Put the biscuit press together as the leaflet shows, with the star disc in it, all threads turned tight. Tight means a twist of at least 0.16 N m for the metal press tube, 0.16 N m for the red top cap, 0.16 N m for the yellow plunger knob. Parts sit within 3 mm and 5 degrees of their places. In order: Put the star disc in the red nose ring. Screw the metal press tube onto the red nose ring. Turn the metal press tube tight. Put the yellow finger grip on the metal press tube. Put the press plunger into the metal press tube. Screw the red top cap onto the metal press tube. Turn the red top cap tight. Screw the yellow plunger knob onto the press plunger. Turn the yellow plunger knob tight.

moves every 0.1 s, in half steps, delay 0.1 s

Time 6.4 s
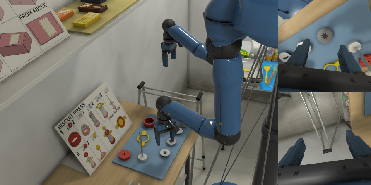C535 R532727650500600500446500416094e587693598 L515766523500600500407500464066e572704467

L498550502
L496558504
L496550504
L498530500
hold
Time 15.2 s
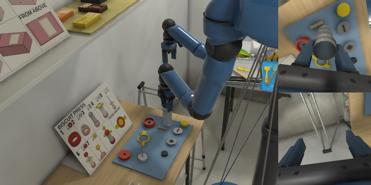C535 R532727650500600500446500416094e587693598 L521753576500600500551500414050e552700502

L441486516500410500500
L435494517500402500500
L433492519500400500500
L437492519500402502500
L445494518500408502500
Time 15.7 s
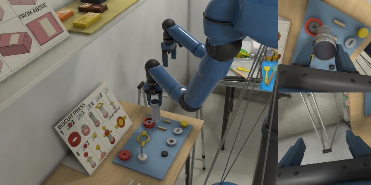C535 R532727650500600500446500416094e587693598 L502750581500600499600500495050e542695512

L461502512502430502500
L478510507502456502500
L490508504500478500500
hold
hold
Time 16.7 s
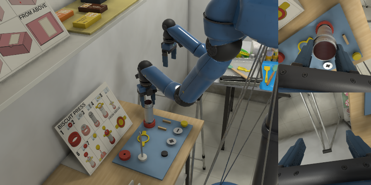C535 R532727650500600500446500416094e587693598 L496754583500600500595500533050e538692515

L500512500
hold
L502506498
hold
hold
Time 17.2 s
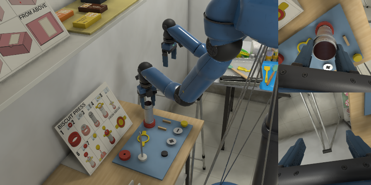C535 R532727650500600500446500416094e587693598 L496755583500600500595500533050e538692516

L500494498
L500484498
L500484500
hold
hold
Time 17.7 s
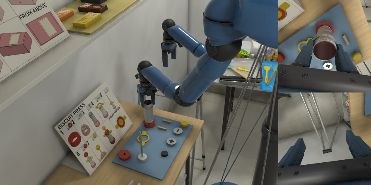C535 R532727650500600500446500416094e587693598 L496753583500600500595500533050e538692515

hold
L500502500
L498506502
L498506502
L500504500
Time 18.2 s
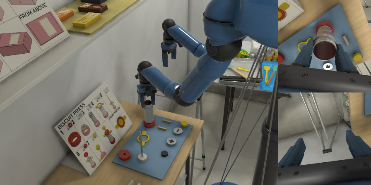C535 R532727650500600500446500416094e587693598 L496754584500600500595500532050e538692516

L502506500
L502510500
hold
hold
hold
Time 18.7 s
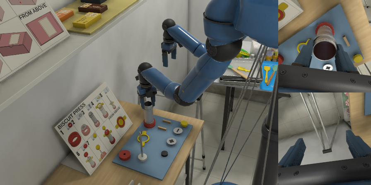C535 R532727650500600500446500416094e587693598 L496756584500600500595500532050e538692516

L500502498
L500506498500508500500
L500508500500550500500
L500508500500594500500
L500508498500614500500
L500508498500618500500
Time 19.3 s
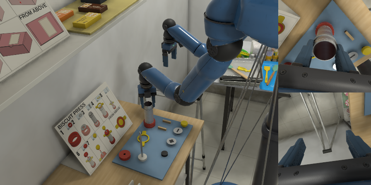C535 R532727650500600500446500416094e587693598 L496756584500600500599500485050e538692516

L498508498500618500500
L498508498500618500500
L500508498500618500500
L500508498500618502500
L498508500500618500500
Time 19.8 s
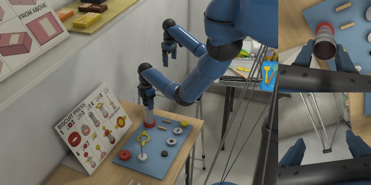C535 R532727650500600500446500416094e587693598 L496756584500600500540500408050e538692516

L498508500500618500500
L498508498500618502500
L498508498500618502500
L498508500500618502500
L498506500500618502500
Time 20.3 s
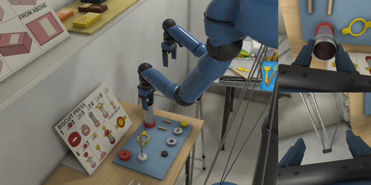C535 R532727650500600500446500416094e587693598 L496756583500600500434500424050e538692516

L498506500500618502500
L498506500500618502500
L498506500500618502500
L498506500500618502500
L498506500500618502500
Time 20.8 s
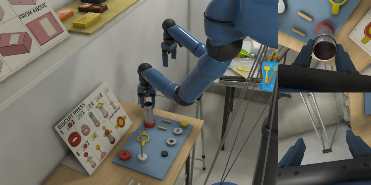C535 R532727650500600500446500416094e587693598 L496756583501600500403501526050e538692516

L498506500500618502500
L498506500500618502500
L498506500500618502500
L498506500502618500500
L498506500502618500500
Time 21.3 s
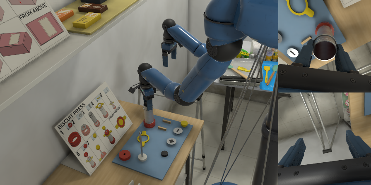C535 R532727650500600500446500416094e587693598 L496756583500600500482501598050e538691516

L500506500502618502500
L500506500502610502500
L500506500500568500500
L498506500500524500500
hold
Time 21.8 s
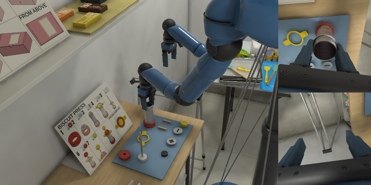C535 R532727650500600500446500416094e587693598 L496756584500600500570500571050e538692516

hold
L500502500
L500500500500500500510
L500500500500500500509
hold
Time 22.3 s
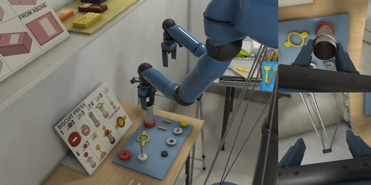C535 R532727650500600500446500416094e587693598 L496756584500600500571500570050e538692516

hold
L500498500500492500500
L500498500500450500500
L500500498502406500500
L500500498500388500500
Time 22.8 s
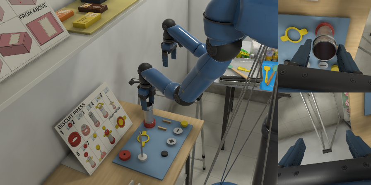C535 R532727650500600500446500416094e587693598 L496756584500600500541500591059e538692516

L500500500500384500500
L500500500500382500500
L500500500500384500500
L500498500500384500500
L502498500500382500500
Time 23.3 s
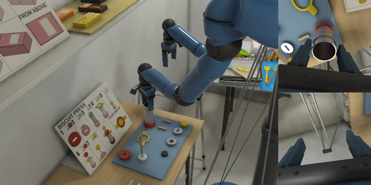C535 R532727650500600500446500416094e587693598 L496756584500600500445500583059e538692516

L502500500500382500500
L500500500500384500500
L500500498500384500500
L500500498500384500500
L500500500500384500500
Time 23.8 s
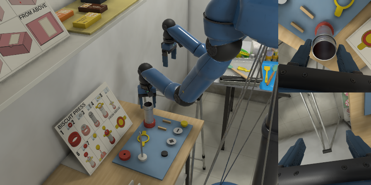C535 R532727650500600500446500416094e587693598 L496757583500600500403500475059e538692516

L500498500500384500500
L500498500500384500500
L500500500500384500500
L500500500502384500500
L500500500502382500500
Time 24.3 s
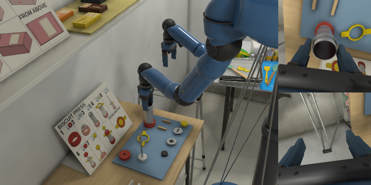C535 R532727650500600500446500416094e587693598 L496756584500600500470500405059e538692516

L500500498500382500500
L500498500500384500500
L502498500500384500500
L502500500500384500500
L500500500500384500500
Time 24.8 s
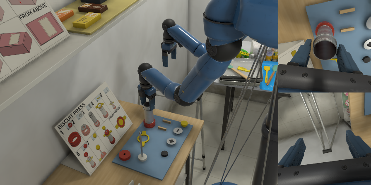C535 R532727650500600500446500416094e587693598 L496756584500600500580500440059e538692516

L500500500500384500500
L500500498500384500500
L500500500502392500486
L500498500502432500500
hold
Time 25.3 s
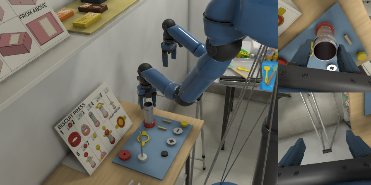C535 R532727650500600500446500416094e587693598 L496757584500600500596500529059e538692516

hold
L500500500498500500500
hold
hold
L500504498500500500494
L500508498500508500500
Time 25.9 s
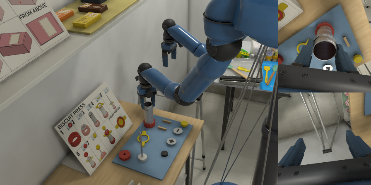C535 R532727650500600500446500416094e587693598 L496756584500600500595500533050e538692516

L500508498500550500500
L500508498500594500500
L500508498500614500500
L498508498498618500500
L498508498498618500500
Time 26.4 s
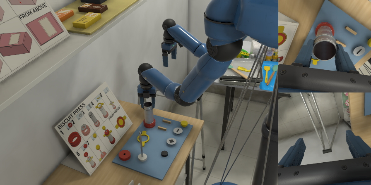C535 R532727650500600500446500416094e587693598 L496756584500600500597500474050e538692516

L498508498500618500500
L498508498500618500500
L498508500500618502500
L498508500500618502500
L498508500500618500500
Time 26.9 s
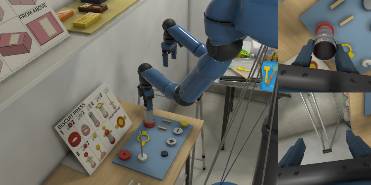C535 R532727650500600500446500416094e587693598 L496757583500600500519500402050e538692516

L498508500500618500500
L498508500500618502500
L498508500500618502500
L498508500500620500500
L498508500500618500500
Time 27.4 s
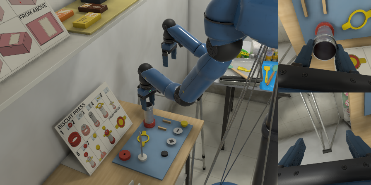C535 R532727650500600500446500416094e587693598 L496757583500600500413500450050e538692516

L500508500500618502500
L500508500500618502500
L498508500500618500500
L498508500500618500500
L500508500500618502500
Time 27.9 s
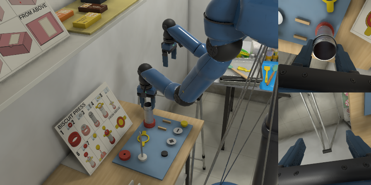C535 R532727650500600500446500416094e587693598 L496757583501600500417500556050e538692516

L500508500500618502500
L500508500500618500500
L500508500500618500500
L500508500500618500500
L500508500500620500500
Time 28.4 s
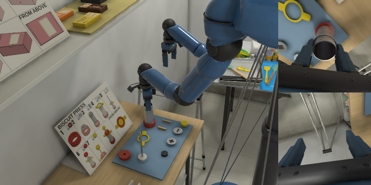C535 R532727650500600500446500416094e587693598 L496757583500600500504500600050e538692516

L500508500500610500500
L500508500500568500500
L500508500500524500500
hold
hold
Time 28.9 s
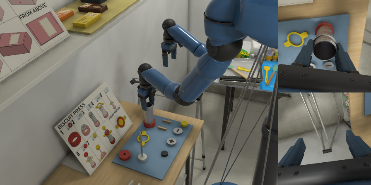C535 R532727650500600500446500416094e587693598 L496757584500600500571500571050e538691516

L500504500
L500500500500502500510
L500500500500502500509
hold
hold
hold
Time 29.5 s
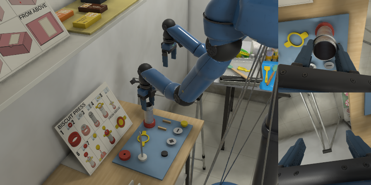C535 R532727650500600500446500416094e587693598 L496757584500600500572500570054e538692516

hold
L500498500500492500500
L500500500500450500500
L500500500500406500500
L500500498500388500500
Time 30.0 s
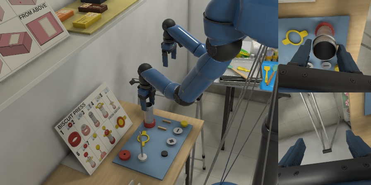C535 R532727650500600500446500416094e587693598 L496757584500600500559500581059e538692516

L500498498500384500500
L500500500500382500500
L500500500500382500500
L500500500500384500500
L500500500500384500500
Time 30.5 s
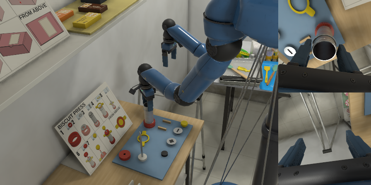C535 R532727650500600500446500416094e587693598 L496757583500600500444500583059e538692516

L502500500500384500500
L502498500500384500500
L500498498500382500500
L500500498500382500500
L500500500500384500500
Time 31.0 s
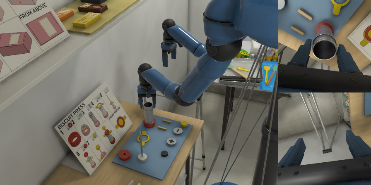C535 R532727650500600500446500416094e587693598 L496757584500600500400500497059e538692516

L500500500500384500500
L500500500500384500500
L500500500500384500500
L500498500500384500500
L500498500500384500500
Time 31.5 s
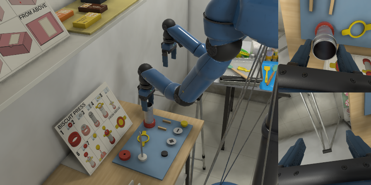C535 R532727650500600500446500416094e587693598 L496757584500600500459500409059e538692516

L500500500502384500500
L500500500502382500500
L500500498500382500500
L502500500500384500500
L502500500500384500500
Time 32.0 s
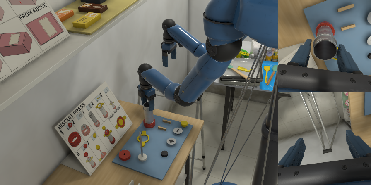C535 R532727650500600500446500416094e587693598 L496757583500600500565500424059e538692516

L500498500500384500500
L500498500500384500500
L500500500500390500486
L500500498500432500500
hold
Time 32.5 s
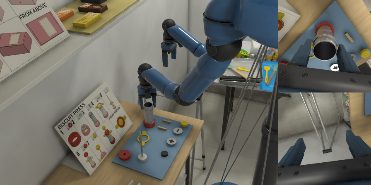C535 R532727650500600500446500416094e587693598 L496757584500600500597500523059e538692516

hold
hold
hold
L500500500
L500504500500500500494
L500506500502508500500
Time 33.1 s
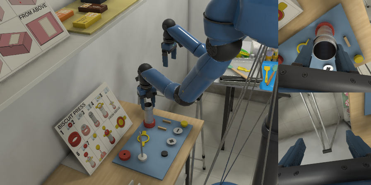C535 R532727650500600500446500416094e587693598 L496757583500600499595500532050e538691516

L500508500502550500500
L500508500500594500500
L500508500500612500500
L500508500500618500500
L500508500500618500500
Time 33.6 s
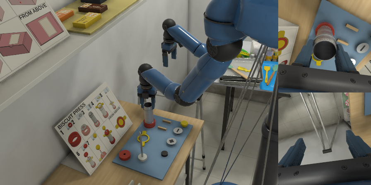C535 R532727650500600500446500416094e587693598 L496757583500600500593500464050e538692516

L500508500500618500500
L500508500500618500500
L498508500498618500500
L498508500498618500500
L500508500500618500500
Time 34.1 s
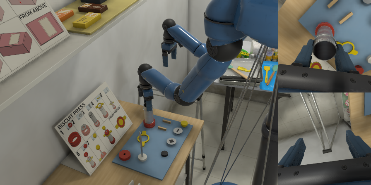C535 R532727650500600500446500416094e587693598 L496757584500600500496500400050e538691516

L500508500500618500500
L500508500500618500500
L500508500500620500500
L500508500500620502500
L500508500500618502500
